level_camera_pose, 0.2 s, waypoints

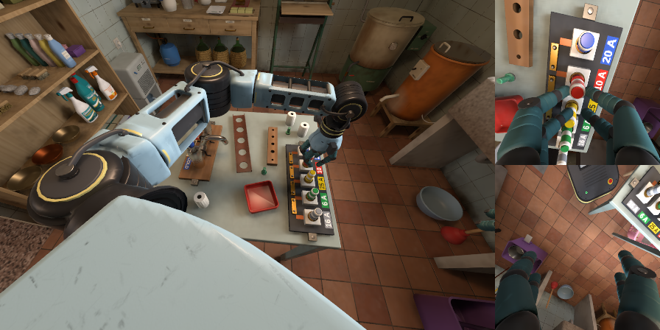R 454 288 20, 0 100 0, -54 0 84, 112, tips 19 -66 131, 19 66 131, -19 66 131, -19 -66 131. L 219 453 314, 0 100 0, 100 0 9, 18, tips 18 17 131, 19 -17 131, -19 -14 130, -19 14 130. Base. Head 35 57. Camera 542, 0 84 54, 100 0 0
R614572255500600500446500584112t500500500i500500500m500500500r500500500 L555613329500600500600500509018t500500500i500500500m500500500r500500500 B500500500 E500500

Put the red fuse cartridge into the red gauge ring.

L555615328500600500600500509002t500493498i500511496m500506498r500495498
